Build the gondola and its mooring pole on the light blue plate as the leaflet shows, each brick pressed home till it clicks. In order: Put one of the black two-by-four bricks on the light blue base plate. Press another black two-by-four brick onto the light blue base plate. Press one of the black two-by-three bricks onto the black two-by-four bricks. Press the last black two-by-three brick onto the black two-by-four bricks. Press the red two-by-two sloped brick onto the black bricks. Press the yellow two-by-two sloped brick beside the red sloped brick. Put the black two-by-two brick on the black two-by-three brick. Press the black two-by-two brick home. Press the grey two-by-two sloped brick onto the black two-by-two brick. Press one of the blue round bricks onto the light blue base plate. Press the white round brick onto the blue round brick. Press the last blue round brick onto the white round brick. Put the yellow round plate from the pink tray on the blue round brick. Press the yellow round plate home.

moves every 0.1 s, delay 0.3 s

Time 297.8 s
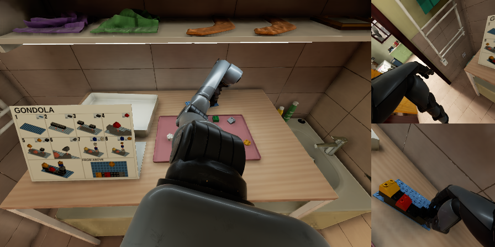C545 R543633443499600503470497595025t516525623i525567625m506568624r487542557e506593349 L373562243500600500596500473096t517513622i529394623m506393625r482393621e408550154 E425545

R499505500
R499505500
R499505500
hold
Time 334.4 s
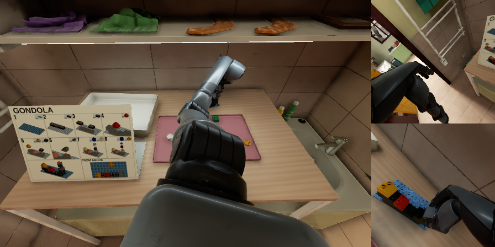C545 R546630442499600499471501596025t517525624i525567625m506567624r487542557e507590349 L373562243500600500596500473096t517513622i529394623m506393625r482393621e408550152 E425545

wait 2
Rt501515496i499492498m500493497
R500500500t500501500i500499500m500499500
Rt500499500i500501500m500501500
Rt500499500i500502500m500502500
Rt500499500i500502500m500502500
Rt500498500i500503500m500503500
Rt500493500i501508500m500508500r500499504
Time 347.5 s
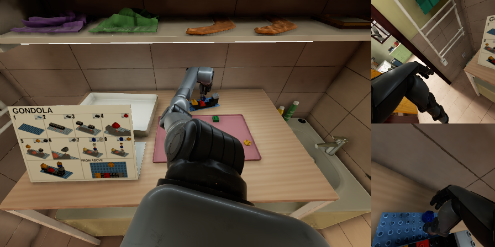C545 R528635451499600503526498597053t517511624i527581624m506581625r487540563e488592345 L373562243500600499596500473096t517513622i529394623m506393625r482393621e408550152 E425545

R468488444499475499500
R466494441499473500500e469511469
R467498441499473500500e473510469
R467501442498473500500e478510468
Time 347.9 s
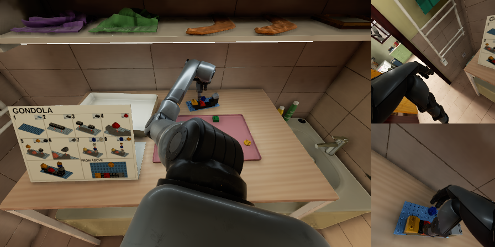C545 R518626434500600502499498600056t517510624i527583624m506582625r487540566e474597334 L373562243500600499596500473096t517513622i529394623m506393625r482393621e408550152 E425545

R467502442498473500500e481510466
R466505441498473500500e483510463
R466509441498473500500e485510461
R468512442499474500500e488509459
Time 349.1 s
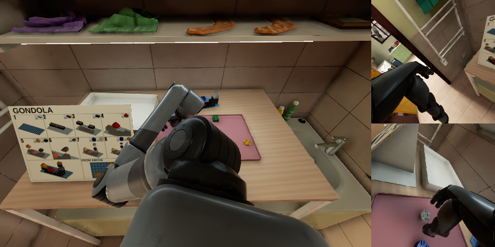C545 R482635372500600501417500555056t517510624i527583624m506582625r487540567e452601294 L373562243500600500596500473096t517513622i529394623m506393625r482393621e408550153 E425545

hold
hold
hold
hold
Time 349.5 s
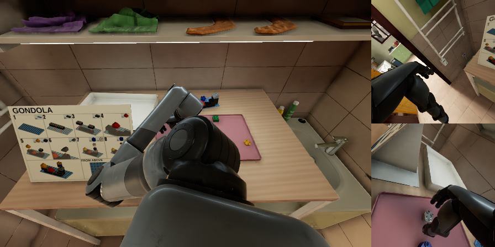C545 R482636371500600500416500554056t517510624i527583624m506582625r487540567e451600295 L373562243500600500596500473096t517513622i529394623m506393625r482393621e408550152 E425545

R500506502t500505500i499495500m500495500e497495503
R500512504e494491506
R500515504t500505500i499495500m500495500e493490507
R500516502t500504500i500495500m500495500e493490506
R500512501t500504500i500496500m500495500e494491505
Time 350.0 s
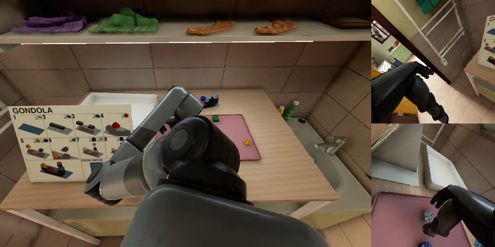C545 R482638372500600500416500554049t517514624i526579624m506579625r487540567e450598296 L373562243500600500596500473096t517513622i529394623m506393625r482393621e408550152 E425545

R500507500t500504500i500496500m500495500e496493504
Rt500504500i500496500m500495500e496494503
Rt500504500i500496500m500495500e496493504
R500500500t500504500i500496500m500495500e496492504
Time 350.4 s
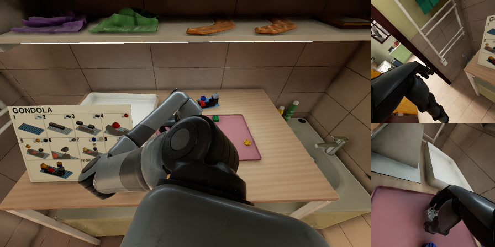C545 R482643373500600500416500554039t517518624i526574624m506573625r487540567e447594298 L373562243500600500596500473096t517513622i529394623m506393625r482393621e408550152 E425545

Rt500504500i500496500m500495500e496492504
Rt500505500i500496500m500495500e496492504
Rt500502500i500496500m500498500e496492505
R501498502t500500499i500496500m500500499
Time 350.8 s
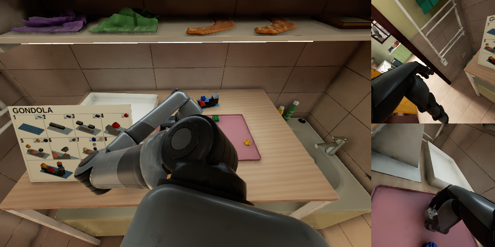C545 R482644373500600500416500554029t517523624i526569624m506567625r487540567e446591300 L373562243500600500596500473096t517513622i529394623m506393625r482393621e408550152 E425545

R503496505500501500500t501511497i500497499m500495498r500500499e497490511
R509488515500504500500t502522494i499493498m500490496r500500497e497481524
R515480526500507500500t502522495i499492498e499475535
R522473538500509500500t501520495r500500497e507479542
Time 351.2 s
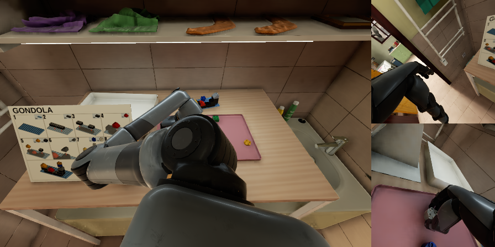C545 R482643374500600500416500555026t517523623i525566625m506566624r487540567e444588303 L373562243500600500596500473096t517513622i529394623m506393625r482393621e408550152 E425545

R528469548500512500500t501519495i499491497m500490496r500500497e516486544
R532468554500514500500i499490497r500500497e522490544
R533471556500514500500t502522494i499489497m500488496r500500497e527491543
R534479558501514500500t502525492i499488496m500487495r500500497e530492540
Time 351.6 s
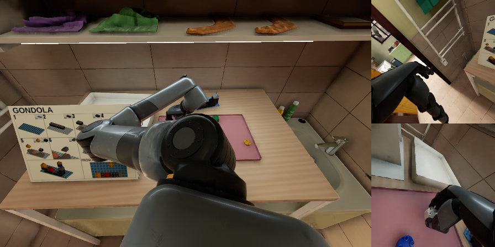C545 R491632389500600500424500565024t517526623i525567625m506565624r487540563e447579320 L373562243500600500596500473096t517513622i529394623m506393625r482393621e408550152 E425545

R534488557501515500500t502527491i499487496m500486494e534498535
R533495558501515500500r500501498e538503531
R533500558501515500500t503527491r500501498
R533504557501515500500
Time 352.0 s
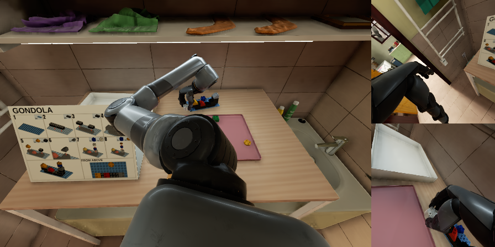C545 R506622414500600499440501580023t517526623i525567624m506565624r487540559e461576338 L373562243500600500596500473096t517513622i529394623m506393625r482393621e408550152 E425545

R532507555501514500500
R529512550501513499500r500501499
R524517543502512500500
R517521531502508500500
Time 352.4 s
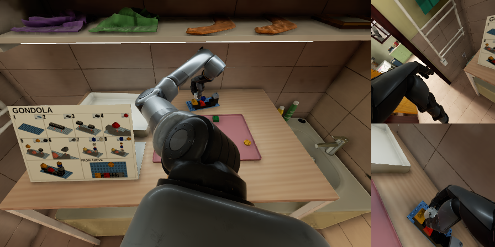C545 R520623438500600498458501591023t517526623i525566624m506565624r487541557e481576350 L373562243500600500596500473096t517513622i529394623m506393625r482393621e408550152 E425545

R510522519502505500500
R504520509
R500516503501501500500
R499510500
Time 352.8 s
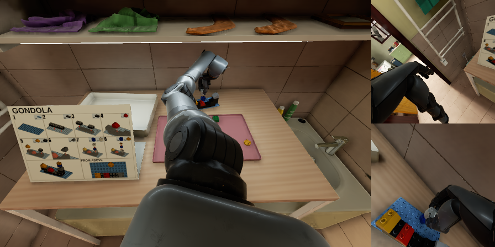C545 R529631452500600499470501595023t517526623i525566624m506565624r486542556e497576354 L373562243500600500596500473096t517513622i529394623m506393625r482393621e408550152 E425545

R499506499
hold
hold
R500500500
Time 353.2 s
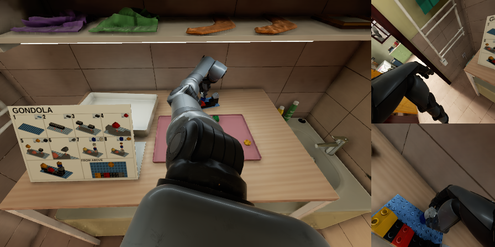C545 R529636453500600500471500596023t517526623i525566624m506565624r486542556e499578354 L373562243500600500596500473096t517513622i529394623m506393625r482393621e408550152 E425545

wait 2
R501500499500500501500
R502501499500499502500
R502501499
R501501500499499501500
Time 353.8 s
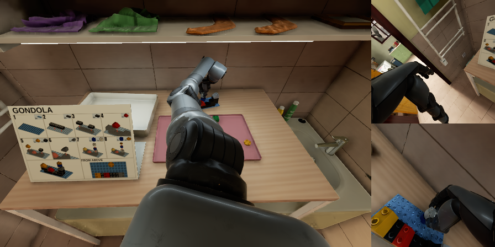C545 R529636453499600500471500596023t517526623i525566624m506565624r486542556e499578354 L373562243500600500596500473096t517513622i529394623m506393625r482393621e408550152 E425545

R500501500
hold
hold
hold
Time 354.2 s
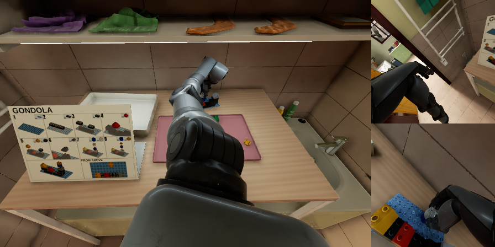C545 R529636453498600499470500595023t517526623i525566624m506565624r486542556e501577354 L373562243500600500596500473096t517513622i529394623m506393625r482393621e408550152 E425545

hold
R500502499
R500504499
R500503499
hold
R500502500
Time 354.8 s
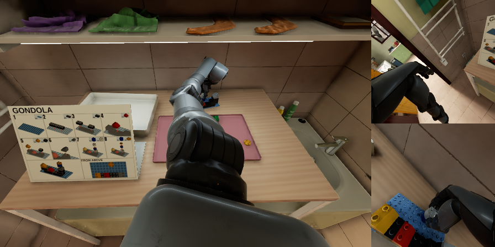C545 R529637453498600499470500595023t517526623i525566624m506565624r486542556e501578354 L373562243500600500596500473096t517513622i529394623m506393625r482393621e408550152 E425545

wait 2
R500503500
R500504500
R500506500
R500509500500500500500
R500510500
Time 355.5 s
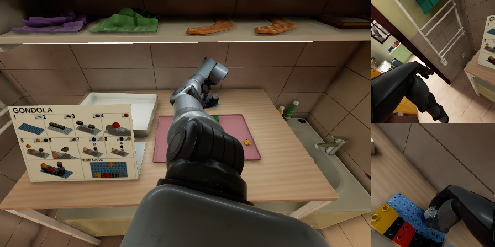C545 R529637453498600499470500595023t517526623i525566624m506565624r486542556e501578354 L373562243500600500596500473096t517513622i529394623m506393625r482393621e408550153 E425545

R500510500
R500511500
hold
R499508501e500498501
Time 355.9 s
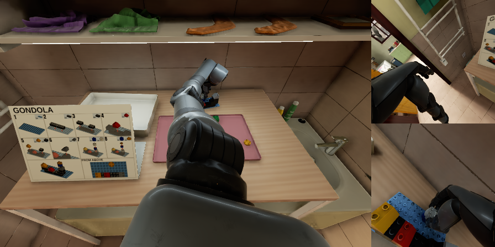C545 R530638453498600500470499595023t517526623i525566624m506565624r486542556e502579355 L373562243500600500596500473096t517513622i529394623m506393625r482393621e408550153 E425545

R499505501
R499503501
R500502500
R500502500t504527491i499486496m500487495r500501500
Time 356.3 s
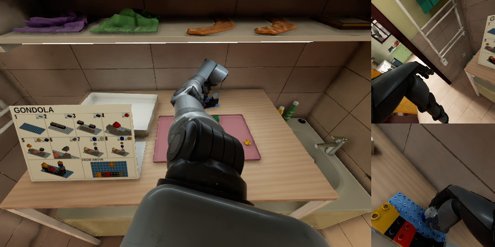C545 R530638453498600500470499595023t517526623i525566624m506565624r486542556e502578355 L373562243500600500596500473096t517513622i529394623m506393625r482393621e408550153 E425545

hold
hold
R500502500
hold
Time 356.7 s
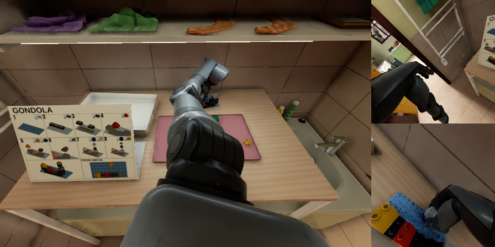C545 R530638453498600500470500595023t517526623i525567624m506565624r486543556e501577354 L373562243500600500596500473096t517513622i529394623m506393625r482393621e408550153 E425545

hold
R500501500t502514497i499493498m500493498
R500500500t500501500i500499500m500499500
Rt500499500i500501500m500501500
R500500500t500499500i500502500m500502500
R499498499t500499500i500502500m500502500
R499496499t500498500i500503500m500503500
R499492496t500492500i501508500m500509500r500498504
R498488492t500488500i501513500m500514500r500497506
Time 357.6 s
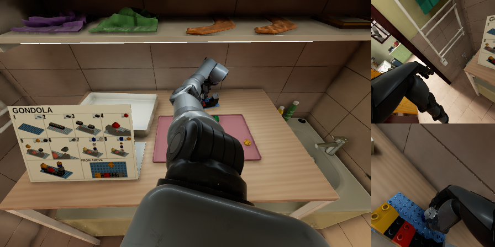C545 R529638452498600499470500595028t517524624i526569624m506567625r486543556e501577354 L373562243500600500596500473096t517513622i529394623m506393625r482393621e408550152 E425545

R497486491i501510500r500498507
R496485491r500499506
R498487494i500502500r500500504
R499490496
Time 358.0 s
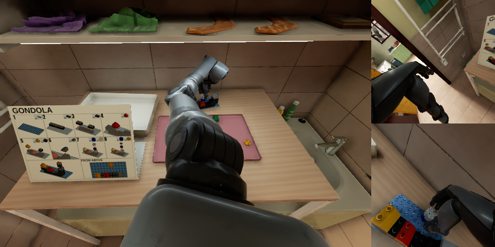C545 R528633450498600500470500595051t517513624i527581625m506580625r487540562e495577354 L373562243500600499596500473096t517513622i529394623m506393625r482393621e408550152 E425545

R499494498r500500501
R500497499r500500501
hold
R500499500
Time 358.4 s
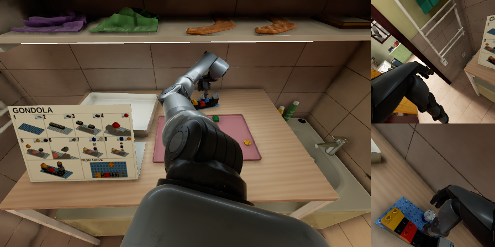C545 R528629448498600500470500595055t517511624i527582625m506582625r487540566e492576353 L373562243500600500596500473096t517513622i529394623m506393625r482393621e408550152 E425545

hold
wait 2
Re503510497
R501500500e509522494
Re513527491
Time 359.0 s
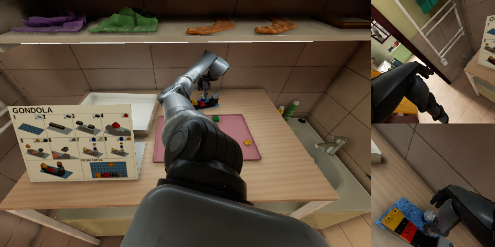C545 R528629448498600499470500595055t517511624i527582625m506582625r487540567e492576353 L373562243500600500596500473096t517513622i529394623m506393625r482393621e408550152 E425545

Re516527490
R500500500e519526490
Re523524490
Re526522489
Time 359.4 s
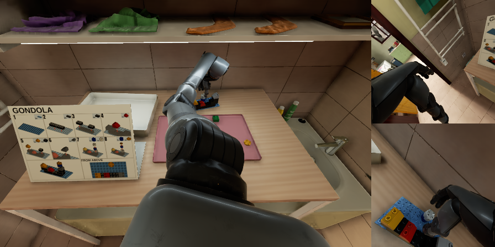C545 R528629448498600499470500595055t517511624i527582625m506582625r487540567e497587350 L373562243500600500596500473096t517513622i529394623m506393625r482393621e408550152 E425545

Re528519489
Re526514491
hold
hold
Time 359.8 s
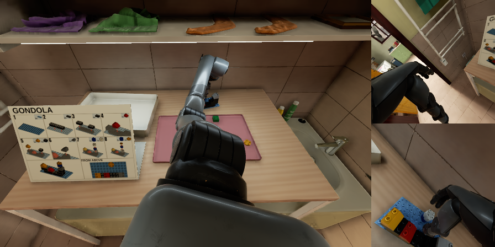C545 R528629448498600499470500595055t517511624i527582625m506582625r487540567e508596345 L373562243500600500596500473096t517513622i529394623m506393625r482393621e408550152 E425545

hold
R499498497
R498496494500499500500
R495492484500497500500
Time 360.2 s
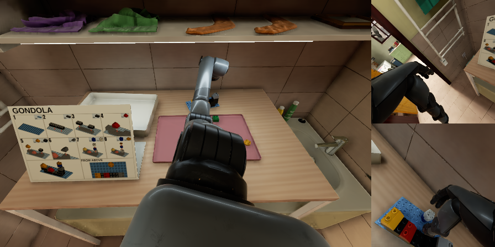C545 R528629448498600499470500595055t517511624i527582625m506582625r487540567e511597344 L373562243500600500596500473096t517513622i529394623m506393625r482393621e408550152 E425545

R491488473500496500500
R486491460500494500500
R481494449500492500500
R478497441500490500500
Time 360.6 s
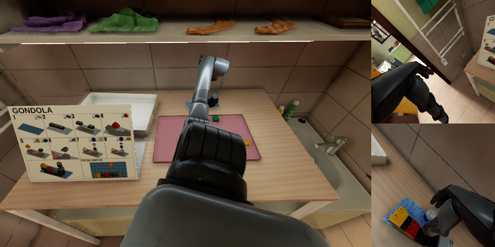C545 R525626441498600500466500594055t517511624i527582625m506582625r487540567e508602340 L373562243500600499596500473096t517513622i529394623m506393625r482393621e408550152 E425545

R478499438499490499500
R478502438499490499500
R478504438499490500500
R477508438499489500500
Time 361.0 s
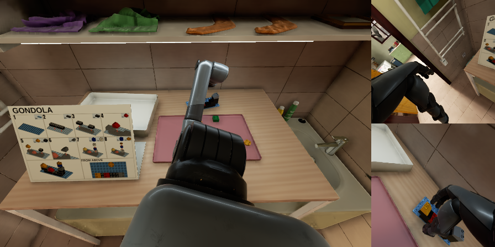C545 R516624418499600501454499589055t517511624i527582625m506582625r487540567e500615325 L373562243500600499596500473096t517513622i529394623m506393625r482393621e408550152 E425545

R477512438499489500500
R478515440499490500500e479508448
R480517444499491500500e464498452
R483518455499492500500e459491462
